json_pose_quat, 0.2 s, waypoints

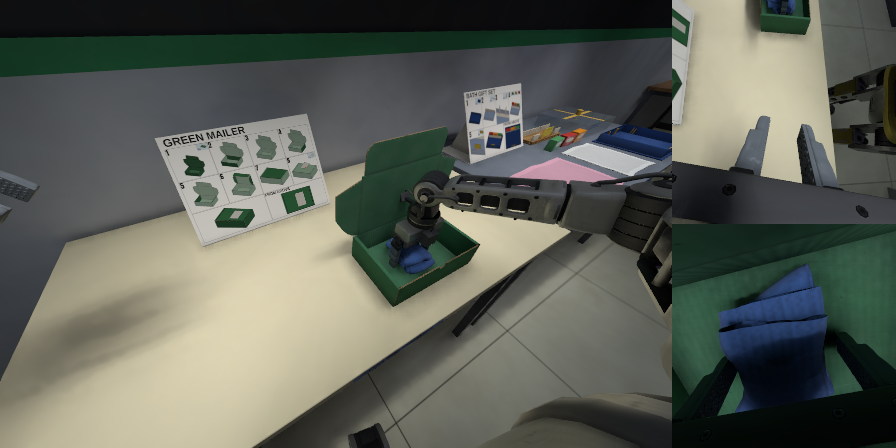R 443 -326 818, 1 0 -100, 22 -98 0, 102. L 377 230 1156, 1 -61 -79, -100 -1 0, 30. Base. Camera 120 -24 1279, 72 -21 -66, -28 -96 0
{"right": {"position": [0.443, -0.326, 0.818], "rotation": [0.001, 0.994, 0.111, 0.004], "gripper": 0.102}, "left": {"position": [0.377, 0.230, 1.156], "rotation": [0.227, 0.672, -0.667, 0.230], "gripper": 0.030}, "base": [0.000, 0.000, 0.000]}

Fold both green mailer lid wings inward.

{"right": {"position": [0.443, -0.326, 0.827], "gripper": 0.110}}
